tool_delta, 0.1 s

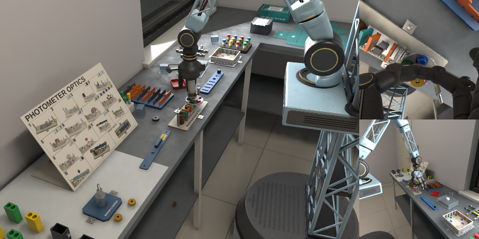R 35 821 1352, 1 100 0, -12 0 99, 0, tips 0 -13 155, 30 95 176, 0 4 156, -30 94 176. Base. Camera 888, -1 58 82, 100 1 0

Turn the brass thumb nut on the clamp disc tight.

R493499498500500500500t500515491i500500500m500476483r500500500 B500500500
